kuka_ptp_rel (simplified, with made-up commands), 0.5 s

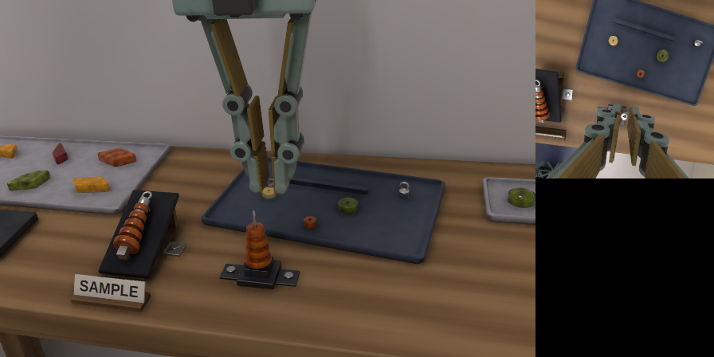R joints 34 36 112 0 31 -34, 625 -394 971, 2 -1 -100, 0 -100 1, 11. Torso joints 158. Camera 129 -532 1256, 83 24 -50, 23 -97 -7

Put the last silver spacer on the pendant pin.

PTP_REL {A1 0.25, A2 -0.69, A3 3.39, A4 0.01, A5 -2.75, A6 -0.26}
GRIP(9.0)
